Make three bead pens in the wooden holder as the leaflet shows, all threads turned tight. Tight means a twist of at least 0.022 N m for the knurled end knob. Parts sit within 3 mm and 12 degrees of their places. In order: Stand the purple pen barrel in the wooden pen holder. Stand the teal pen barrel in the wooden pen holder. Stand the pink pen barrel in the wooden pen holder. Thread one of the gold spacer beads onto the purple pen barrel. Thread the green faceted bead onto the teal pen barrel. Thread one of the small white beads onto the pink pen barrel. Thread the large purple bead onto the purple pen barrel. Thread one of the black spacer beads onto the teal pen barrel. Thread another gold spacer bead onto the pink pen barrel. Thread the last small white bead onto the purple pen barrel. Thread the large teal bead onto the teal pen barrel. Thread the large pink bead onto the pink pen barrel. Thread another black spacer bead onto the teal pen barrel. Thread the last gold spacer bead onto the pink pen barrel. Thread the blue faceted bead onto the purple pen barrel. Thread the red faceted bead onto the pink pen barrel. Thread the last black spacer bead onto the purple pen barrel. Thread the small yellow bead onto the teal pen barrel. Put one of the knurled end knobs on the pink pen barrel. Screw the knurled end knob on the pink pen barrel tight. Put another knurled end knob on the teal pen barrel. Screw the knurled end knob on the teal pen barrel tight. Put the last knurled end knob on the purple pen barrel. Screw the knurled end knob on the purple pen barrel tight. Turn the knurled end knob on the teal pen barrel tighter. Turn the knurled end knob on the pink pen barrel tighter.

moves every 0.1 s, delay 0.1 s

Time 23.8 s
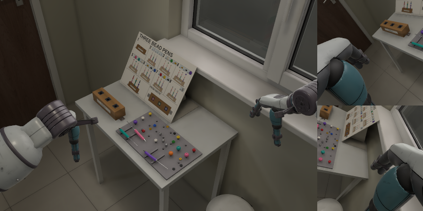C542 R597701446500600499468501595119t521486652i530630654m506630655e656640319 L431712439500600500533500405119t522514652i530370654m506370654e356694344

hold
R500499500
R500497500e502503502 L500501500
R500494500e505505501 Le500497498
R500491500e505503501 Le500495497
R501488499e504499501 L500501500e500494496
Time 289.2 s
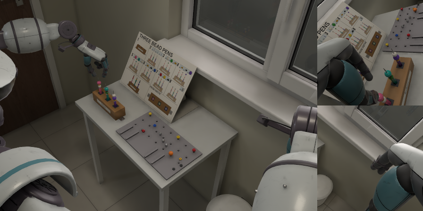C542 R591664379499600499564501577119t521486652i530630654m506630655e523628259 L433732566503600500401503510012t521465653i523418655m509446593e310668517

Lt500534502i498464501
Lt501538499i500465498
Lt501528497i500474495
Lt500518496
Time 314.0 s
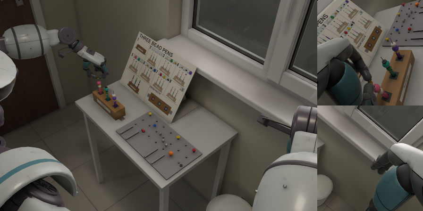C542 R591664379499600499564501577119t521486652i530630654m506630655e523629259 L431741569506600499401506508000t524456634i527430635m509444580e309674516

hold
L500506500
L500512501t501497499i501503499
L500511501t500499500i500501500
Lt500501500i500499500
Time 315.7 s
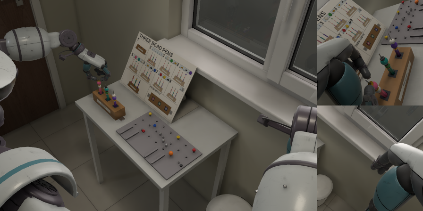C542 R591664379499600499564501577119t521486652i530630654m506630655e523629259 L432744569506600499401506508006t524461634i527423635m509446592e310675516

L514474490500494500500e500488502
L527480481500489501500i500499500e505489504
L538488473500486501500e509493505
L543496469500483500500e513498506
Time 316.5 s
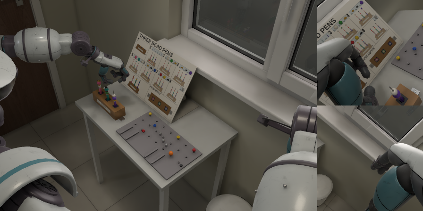C542 R591664379499600499564502577119t521486652i530630654m506630655e523628259 L457735551505600500404505473009t524463634i526421635m509446593e317671519

L544511468501482500500
L542518469500481500500
L540525471501481500500e544523504
L538532473501481500500
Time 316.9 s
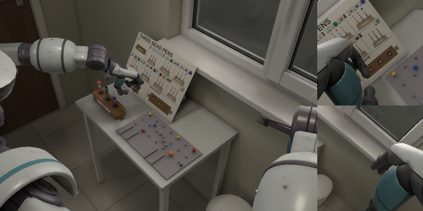C542 R591664379499600499564502577119t521486652i530630654m506630655e523629259 L474740538504600501414505449009t524463634i526421636m509446593e332677522

L536535475501482500500
L534538475501482500500
L532539476501482500500e548532491
L531538477501483500500e547530489
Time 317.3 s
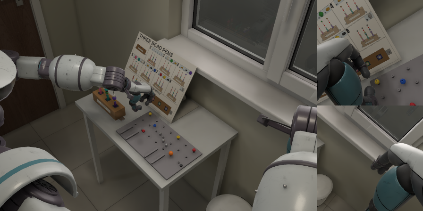C542 R591664379499600499564502577119t521486652i530630654m506630655e523629259 L489754528504600503430505429009t524463634i526421636m509446593e351689521

L526531482501486501500e540525489
L518524486501490501500e530520490
L509513493501494500500
hold
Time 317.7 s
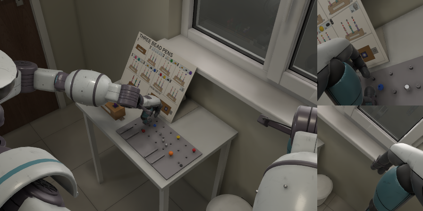C542 R591664379499600499564502577119t521486652i530630654m506630655e523628259 L498765521503600504444505417009t524463634i526421636m509446593e367699517

hold
hold
hold
hold
L503507500
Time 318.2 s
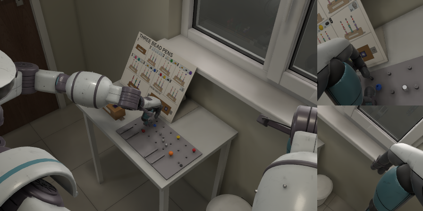C542 R591664379499600499564501577119t521486652i530630654m506630655e523628259 L498766521504600504445506417009t524463634i526421636m509446593e368700516

L505514500500500501500
L505517499
L503514500501500500500
L500513501
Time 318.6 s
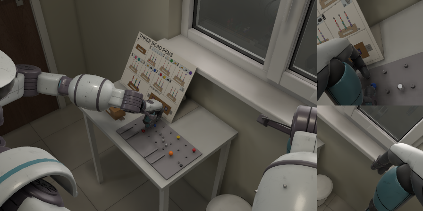C542 R591664379499600499564501577119t521486652i530630654m506630655e523628259 L500771520503600504445505417009t524463634i526421636m509446593e370703515

L500512500e501503499
L500508500
hold
L500500500
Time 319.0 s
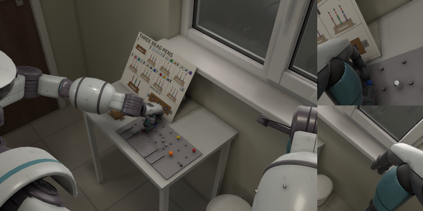C542 R591664379499600499564501577119t521486652i530630654m506630655e523629259 L500775521503600505445506417009t524463634i526421636m509446593e370704514

Lt500498500i500502500
Lt500494500i500505500
hold
Li501505500
Lt500498500i501505500
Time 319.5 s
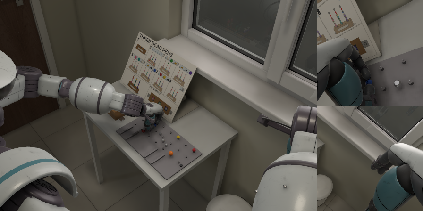C542 R591664379499600499564501577119t521486652i530630654m506630655e523629259 L500775521503600505445506417002t524458634i526425636m509446593e370704514

Lt500502499i500501499
Lt500499498i500503498m500500497
Li500502498m500501496
Lt501496499i501503499
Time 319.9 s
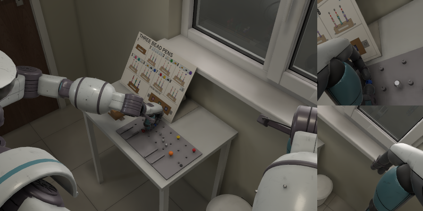C542 R591664379499600499564501577119t521486652i530630654m506630655e523629259 L500775521503600505445506417002t524459633i527427635m509446592e370704514

Lm500500496
Lm500500496
Lm500500496
Lt500499500i500502500m500500497
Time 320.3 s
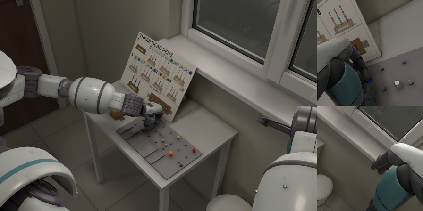C542 R591664379499600499564501577119t521486652i530630654m506630655e523629259 L500775521503600505445506417000t524457633i527427635m509446587e370704514

Lm500499498
L500500500m500499500
Lt500499499
L500499500
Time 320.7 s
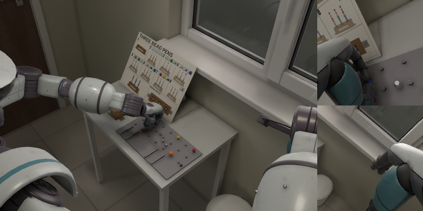C542 R591664379499600499564501577119t521486652i530630654m506630655e523629259 L500775521503600505445506417000t524457633i527428635m509446584e370704514

L500498500
L500496500t500497499i500502499
L500495500
L500496500
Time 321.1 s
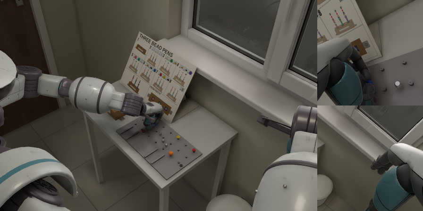C542 R591664379499600499564501577119t521486652i530630654m506630655e523629259 L500774521503600505445506417000t524457633i527428636m509446584e370704515

Lt501498499
Lm500500501
hold
L500499500
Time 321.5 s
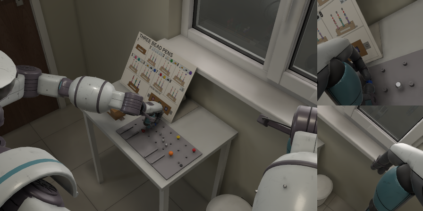C542 R591664379499600499564501577119t521486652i530630654m506630655e523629259 L500773521503600505445506417000t525457633i527428636m509446585e370704515

L500494500
L499488500
L495479503500501500500
L488472506500502500500e485483509
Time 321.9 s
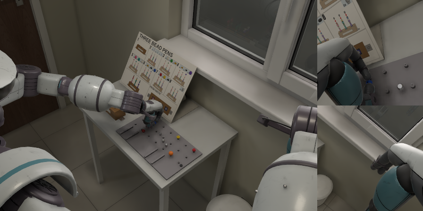C542 R591664379499600499564501577119t521486652i530630654m506630655e523629259 L500770521503600505444506417000t525457633i527428636m509446585e370703515

L476467512500505500500e471477511
L466468516500507500500e458476511
L460469519499508500500e451476510
L459471519499509500500i501503499e450476507
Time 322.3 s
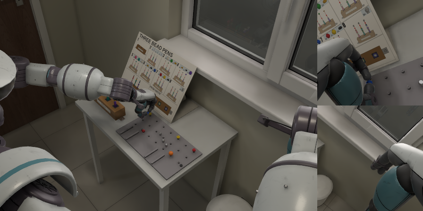C542 R591664379499600499564501577119t521486652i530630654m506630655e523628259 L489757526504600506439507421000t525457633i527428636m509446585e359695519

L459470520499509500500t500497499m500500499e450475504
L459471520499509500500m500500498e450475501
L458473519499508500500t500496499i500504498m500499497e450475499
L458474520500508500500m500499497e451473497
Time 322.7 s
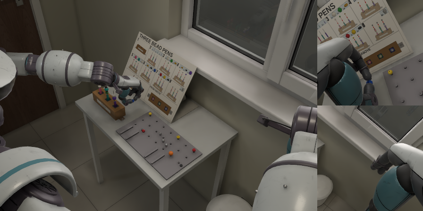C542 R591664379499600499564501577119t521486652i530630654m506630655e523628259 L475746533504600505430507429000t525457633i527428636m509446584e339685521

L457475521500508500500m500499497
L459478520499508500500
L466482517499507500500
L476487512499505500500
